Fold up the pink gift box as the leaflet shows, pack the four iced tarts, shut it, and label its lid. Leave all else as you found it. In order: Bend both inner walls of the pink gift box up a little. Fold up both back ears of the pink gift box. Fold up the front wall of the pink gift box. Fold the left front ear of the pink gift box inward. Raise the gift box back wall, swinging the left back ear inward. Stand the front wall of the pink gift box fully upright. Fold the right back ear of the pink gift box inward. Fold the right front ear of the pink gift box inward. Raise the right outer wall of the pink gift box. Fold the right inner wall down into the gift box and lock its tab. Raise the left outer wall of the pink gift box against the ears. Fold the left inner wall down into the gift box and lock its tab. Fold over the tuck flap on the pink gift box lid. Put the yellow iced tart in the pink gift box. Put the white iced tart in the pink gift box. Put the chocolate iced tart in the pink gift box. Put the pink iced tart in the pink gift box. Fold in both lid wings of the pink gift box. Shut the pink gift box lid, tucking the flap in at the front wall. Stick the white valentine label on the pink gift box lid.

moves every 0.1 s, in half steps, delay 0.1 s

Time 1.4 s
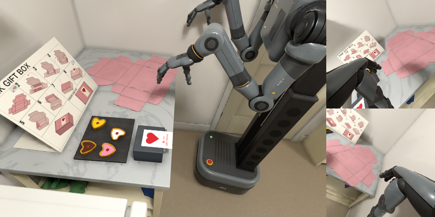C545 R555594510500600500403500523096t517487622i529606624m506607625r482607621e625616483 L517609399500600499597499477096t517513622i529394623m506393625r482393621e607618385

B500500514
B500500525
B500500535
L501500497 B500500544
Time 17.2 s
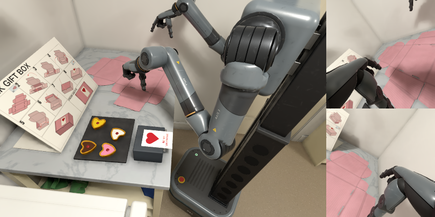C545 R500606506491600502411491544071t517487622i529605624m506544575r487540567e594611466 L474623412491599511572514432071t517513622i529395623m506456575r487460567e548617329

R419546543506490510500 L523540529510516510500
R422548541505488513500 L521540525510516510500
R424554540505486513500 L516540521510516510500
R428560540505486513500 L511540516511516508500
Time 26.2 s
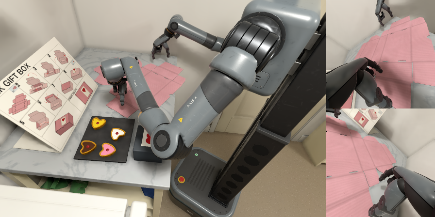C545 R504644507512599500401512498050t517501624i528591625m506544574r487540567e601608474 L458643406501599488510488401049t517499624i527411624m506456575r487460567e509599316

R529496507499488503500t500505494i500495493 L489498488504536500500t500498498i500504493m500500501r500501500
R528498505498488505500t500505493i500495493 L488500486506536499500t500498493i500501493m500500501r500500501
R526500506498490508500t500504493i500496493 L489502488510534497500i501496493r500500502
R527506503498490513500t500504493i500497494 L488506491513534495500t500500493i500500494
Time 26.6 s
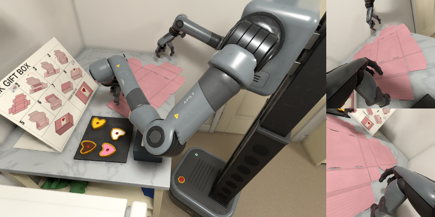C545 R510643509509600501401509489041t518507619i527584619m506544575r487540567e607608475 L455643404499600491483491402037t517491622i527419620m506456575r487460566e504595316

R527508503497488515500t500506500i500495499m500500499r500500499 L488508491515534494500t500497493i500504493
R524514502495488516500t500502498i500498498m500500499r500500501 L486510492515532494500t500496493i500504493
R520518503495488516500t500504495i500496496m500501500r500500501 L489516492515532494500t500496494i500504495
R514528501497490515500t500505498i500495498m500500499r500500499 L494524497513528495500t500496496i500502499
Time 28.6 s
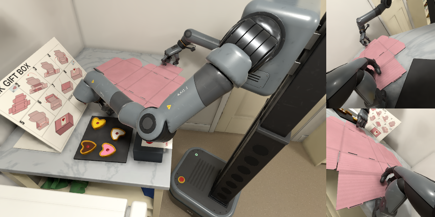C545 R518660508490599498403489477028t516516607i527577609m506544575r487540567e618611468 L452660402506599508443510418028t518484607i527423609m506456575r487460567e499596327

R496506493 L504504507
R494506490t501499501 L506504510
R492504490 L509504511
R492504490t502499501 L510502513
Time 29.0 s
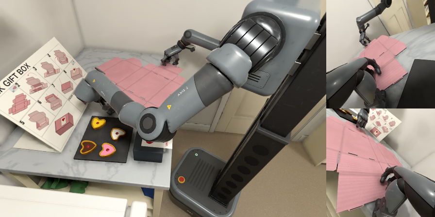C545 R517660507490599498403490478028t516516608i527577609m506544575r487540567e618612467 L453660403506599508443510418028t518484608i527423609m506456575r487460567e499596328

R493504488 L510502513t499500500
R493506488 L510504513502502499500
R494506490 L509504511
Rt505502499 Lt499497499
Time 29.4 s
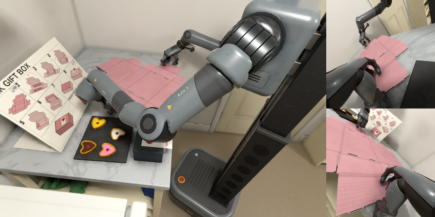C545 R517659506490600498403490477030t515514608i527577609m506544575r487540567e618612467 L453659404505600508443510418031t517487608i527423609m506456575r487460567e500596328

L506504510t500496499
Rt506502499 Lt500495499
Rt506503499
Rt507503499 Lt499494499
R494500490 L508500510
R494492490500500500500t507503499 L508492510500500500500t499493498
R494484490 L506486510
R494478490500502500500t506504498 L508482510500502500500t500492497
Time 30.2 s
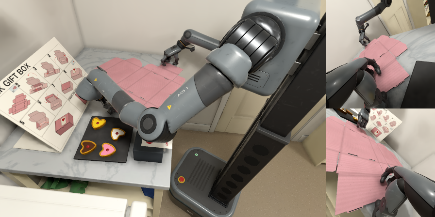C545 R517659506491600499403491477030t516514609i527577609m506544575r487540567e618612467 L453659404505600507443509418031t517487609i527423609m506456575r487460567e500596327

R494484490500502500500 L509484509
R494492490t506505497 L508490510t500492496
hold
Rt506504497
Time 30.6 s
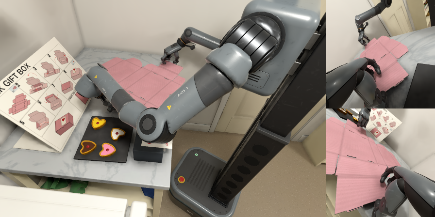C545 R517656506491600500403491477029t517515609i527577609m506544575r487540567e619611468 L453656404504600506443508418029t517485609i527423609m506456575r487460567e499596326

Rt506504497
R490494487502502499500 L511494515498500501500
R486480483510502494500 L515484519490500506500t501494496
R482472476516500489500 L518476524485502511500
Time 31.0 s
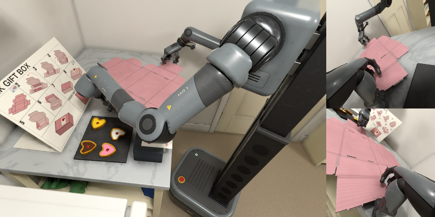C545 R517655506492600501403492477028t517516608i527577609m506544575r487540567e619611468 L453655404504600505443506418028t517484608i527423609m506456575r487460567e499595326

R479472470519500485500 L522474527482502512500t501495496
R477476467519502485500 L524478530482502512500
R474480466520502487500 L525484532481502511500
R474486466516502489500 L525490532483500510500t500498498
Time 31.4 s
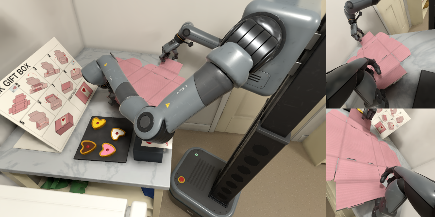C545 R515648503502599516403506477027t518517607i527577609m506544575r487540567e616611469 L455649406493599492443490418026t517482606i527423609m506456575r487460567e497593326

R476484474514502492500t502500499 L516488528485500511500t500503501
R483484473509500495500t496497501 L518486524490500506500t499505502
R486486476503498498500t495496502 L519486522493500504500t500505502
R491484489496490500500t495496502 L510482513502500499500
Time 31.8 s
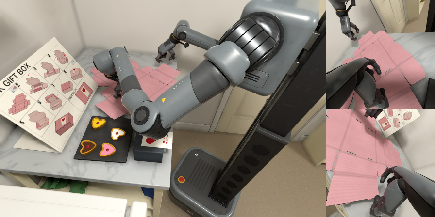C545 R510645497509596525404515478025t522519606i527577609m506544575r487540567e612612469 L459647412487597481444477420025t517481606i527423609m506456575r487460567e496593330

R503480505487480501500 L493474499510500494500t500502501
R503482517480474502500 L475476500516500489500
R492490518478470505500 L462490521521500484500
R467502518477470508500 L452504545521500484500
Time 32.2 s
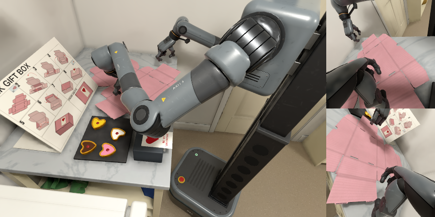C545 R510642497506598518407512465029t518515608i527577609m506544575r487540567e610610472 L458642414491599487444484419028t517484608i527423609m506456575r487460567e495592330

R434514521478472510500 L447516561520500487500
R417530523478478510500e412476519 L450532562518500488500
R423548522481484511500e414476509 L454552553516500489500
R444558515485492511500 L469558535514500492500
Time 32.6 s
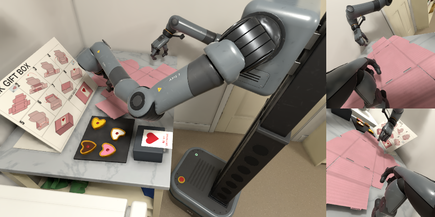C545 R498645500497600502416499446029t518515608i527577609m506544575r487540567e597605478 L448646426502600502443503418028t517484608i527423609m506456575r487460567e491591345

R473558508490498508500 L488552516508500498500
R495544503496500505500 L498536501
R502520499 L501516497
hold
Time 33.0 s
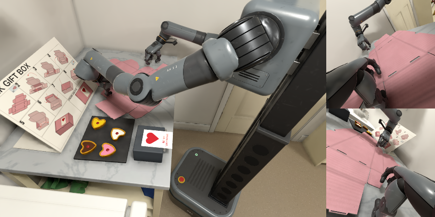C545 R490656503492599494419489443029t518515608i527577609m506544575r487540567e588602478 L444656431506599508443510419028t517484608i527423609m506456575r487460567e490589356

R500502500
hold
hold
R498498492500498500500 L479494500500488500500
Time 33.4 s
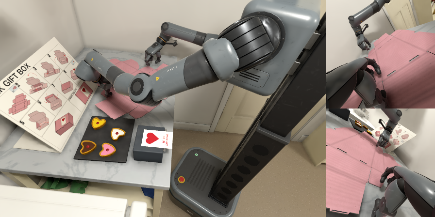C545 R490657502491599494418489443029t518515608i527577609m506544575r487540567e588602478 L444657431506599508443510419028t517484608i527423609m506456575r487460567e491589356

R492498482500494500500 L459488500502474499500
R487500477500492500500 L453488499502470499500
R488500479500494500500 L460496495500470500500
R490500478500494500500 L467500493500470500500
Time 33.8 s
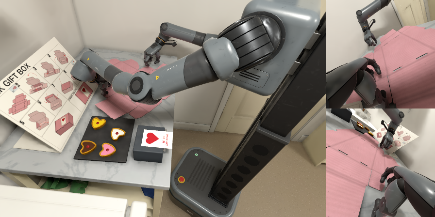C545 R488657499491599494421489440029t518515608i527577609m506544575r487540567e586602478 L437655431505599509455511411028t517484608i527423609m506456575r487460567e490588357

R490500478500494500500 L473504492500472500500
R490500478500494500500 L476506490500472500500
R491500480500494500500 L481510490501472502500
R495500487 L489508492501482502500
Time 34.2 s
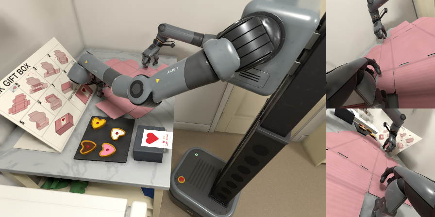C545 R486657495492599493423489437029t518515608i527577609m506544575r487540567e584602477 L431656429503599510476511404028t517484608i527423609m506456575r487460567e490589354

hold
hold
R501500502
hold
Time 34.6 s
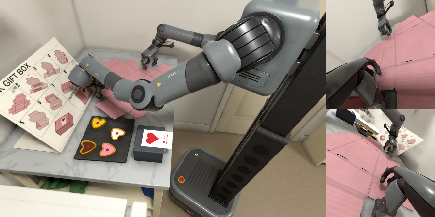C545 R485657493492599493424489436029t518515608i527577609m506544575r487540567e584602476 L429657428502599511484511402028t517484608i527423609m506456575r487460567e491591351

hold
R500502500 L500502500
R500508500 L501506502
R499512498 L502510503
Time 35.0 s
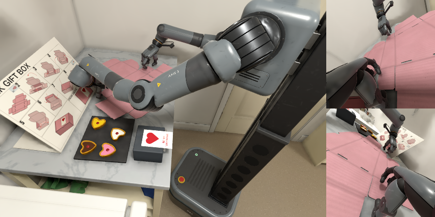C545 R485657493492599493424489436029t518515608i527577609m506544575r487540567e584602476 L429657428502599511483511402028t517484608i527423609m506456575r487460567e491591351

R499512498 L502512503
R499510498 L499510503
L500508500
R498504497 L501504502
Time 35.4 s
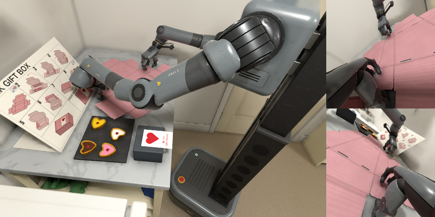C545 R485659493492599493424489436029t518515608i527577609m506544575r487540567e583602476 L429659429502599511483511402028t517484608i527423609m506456575r487460567e492591353

R494504494 L506504506
R492506490 L508504510
R491504489 L509504511
R493504492 L508504510
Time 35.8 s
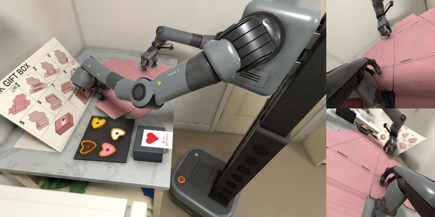C545 R484660492492599493424490436029t517515608i527577609m506544575r487540567e582602475 L430660430501599511483511402028t517484608i527423609m506456575r487460567e492591354

Rt500501500
R494504494
Rt500502499 Lt502499500
Lt502498500
Rt500503499 Lt503498499
hold
R495502496 L506504506499504498500
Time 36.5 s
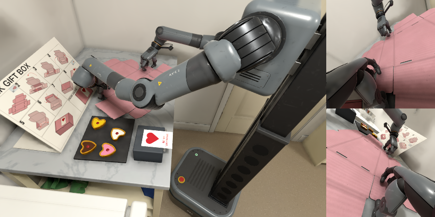C545 R484660492492600494424490436030t517514608i527577609m506544575r487540567e582602475 L431660430501599510483510402029t516486608i527423609m506456575r487460567e492591354

R497496499498498501500 L510502506499510498500
R500494504t501503499 L518500508502514499500t504498500
R503494510498496501500t501503499 L524500510502514499500
R506496510498494501500 L529500511502514499500
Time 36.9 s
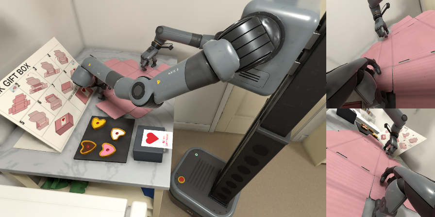C545 R484659493492600494425490435029t517515608i527577609m506544575r487540567e582602476 L432660431502600510477510403029t516485608i527423609m506456575r487460567e492591355

R505496513498494501500t501503499 L532500512502514499500t503497499
R506498515500496500500 L533502514502512499500
R506498515500496500500 L531502515500514500500
R503498510498494501500 L527500512500514500500
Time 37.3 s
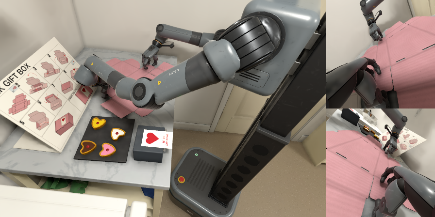C545 R486659496493599493427490432029t517515608i527577609m506544575r487540567e582600478 L437660432503599510468510406029t518485608i527423609m506456575r487460567e492592354

R500498504 L521500509502516499500t501497499
R498498501 L516500507502514499500
L510500506
Rt501504498 Lt500497499
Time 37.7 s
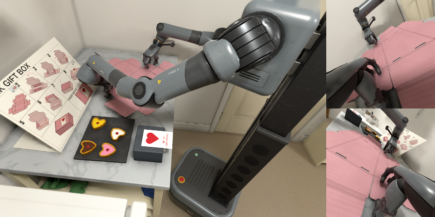C545 R487659499493599493429490430029t517515608i527577609m506544575r487540567e581599479 L441660433504600509458510410029t519485608i527423609m506456575r487460567e492591356

hold
L505500504
R495492491500500500500 L506492506t500496498
R492476490502500499500 L507478508498500501500
R490466487505500497500 L509466511495500503500t500496498
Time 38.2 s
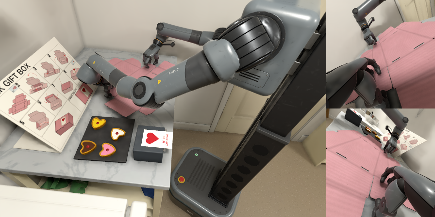C545 R488659499493600493429490430028t517516608i527577609m506544575r487540567e581599479 L441659433504600509457510410029t518485608i527423609m506456575r487460567e492591355

R488462482510500494500t501502498 L513464516491500505500
R487466477511500491500 L516466521489500509500
R484470475513500490500 L519470526487500510500
R481476474511500491500 L521474530488500507500
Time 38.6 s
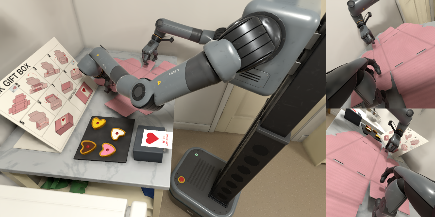C545 R486651497497600500429498430027t517517607i527577609m506544575r487540567e582599480 L442652434499600502457502410028t517484608i527423609m506456575r487460567e492591353

R481476474508500493500 L521478530491500505500
R483480473505500497500 L522482531495500503500
R481482474t500499500 L522484531t501499500
R481486474 L522488531
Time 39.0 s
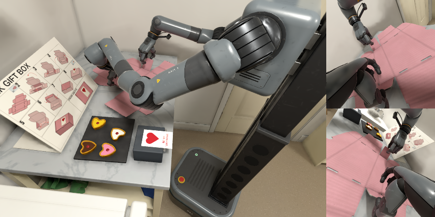C545 R483645492502600507429506430026t518518607i527577609m506544575r487540567e579598479 L446646439494600495457493410026t517482607i527423609m506456575r487460567e491590354

R481488474498500501500t500498501 L522494531503500498500t501500500
R481492474497500502500t499498501 L524498530505500497500t500501500
R478496473495500503500 L523502529506500494500t500501501
R487492484491500505500 L513500516508500493500t500502501
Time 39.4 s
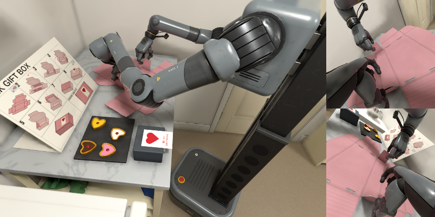C545 R479643486502600506429505430028t518516607i527577609m506544575r487540567e577598477 L450643445495600496457494410026t517482607i527423609m506456575r487460567e492590357

R504480503489500509500t500499500 L498488492511498491500
R518474508490498508500 L499480457511494491500t501502501
R528476496495496503500 L517480420509486495500
R530480481499494498500t500501500 L536486400505478497500t500501500
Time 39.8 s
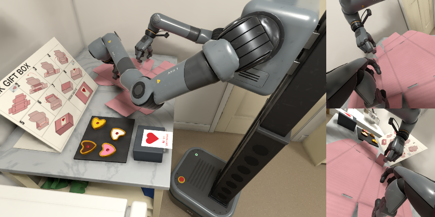C545 R479640485497600499429497429029t517515608i527577609m506544575r487540567e579599477 L451641444500600503458503409028t517484608i527423609m506456575r487460567e493592353

R529482475501494497500t500501500 L548490398504472495500
R528486475502494499500 L559496412504468495500
R529490477502494499500 L570504436503466498500
R529492477501492497500 L578508454502462499500
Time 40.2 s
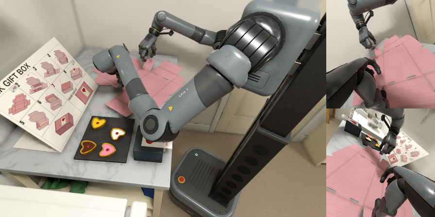C545 R485636480497600499433497426028t517516608i527577609m506544575r487540567e584601477 L461638423501600507477507403028t518485608i527423609m506456575r487460567e504600327

R527492474499490498500 L580510467502462499500
R524492473499490498500 L581514473502462499500
R521496472501490497500 L578518480502462499500
R513502470501490497500 L570518486502460499500
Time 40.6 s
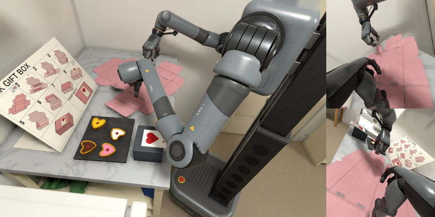C545 R491634475498600499438498422028t517516608i527577609m506544575r487540567e588603477 L478640415499600509506509401028t518485608i527423609m506456575r487460567e523605312

R504508470501492497500 L561518494503460501500
R496516472 L555518504503462501500
R492522473 L549516514500462500500
R490528474 L548516524498462501500
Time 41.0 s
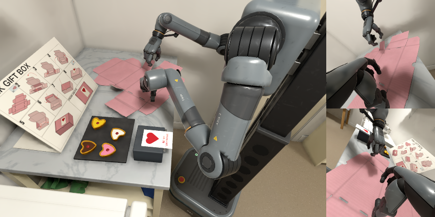C545 R492635469500600500442500419028t517516608i527577609m506544575r487540567e588604475 L492644414497599510534511407028t518485608i527423609m506456575r487460567e545610311

R490530478 L550516532498462501500
R489532481 L550516536498462501500e584510556
R489532481 L546516536498460501500e557504544
R488532479 L539520533500462500500e527502528
